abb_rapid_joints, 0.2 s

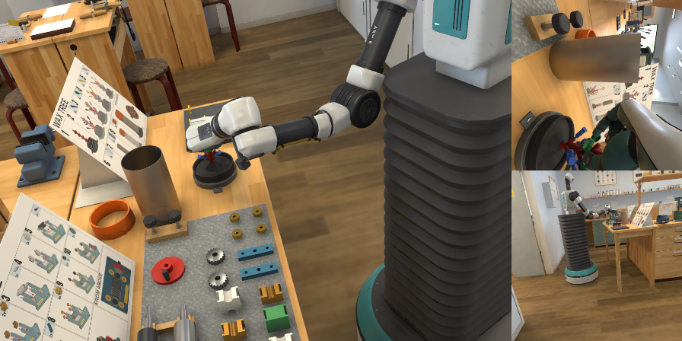R joints 29 -4 76 -55 -81 7, 527 -355 973, -29 -65 -70, 91 -42 1, 13, tips 15 27 125, 15 67 126, 6 43 73, -10 41 65, -22 40 58. Torso joints 413. Base. Camera 870 633 1657, -34 -72 -60, -83 53 -16
MoveAbsJ [28.6,-3.6,76.2,-54.9,-81.2,7.2], vmax, fine, tool0;
g_MoveTo 12.8;
Set_thumb [15.3,27.3,124.6];
Set_index [15.3,67.0,125.7];
Set_middle [6.0,43.1,72.7];
Set_ring [-9.6,41.1,64.6];
Set_little [-21.9,40.1,58.4];
Set_torso [413.4];
Set_base [0.0,0.0,0.0];

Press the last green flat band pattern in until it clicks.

MoveAbsJ [29.3,-4.4,76.4,-55.3,-81.9,6.3], vmax, fine, tool0;
g_MoveTo 4.7;
Set_thumb [15.3,33.3,124.7];
Set_index [15.3,61.0,125.8];
Set_middle [5.7,43.8,74.6];
Set_ring [-9.6,40.4,66.0];
Set_little [-21.1,39.4,59.9];
Set_base [0.0,0.2,0.0];
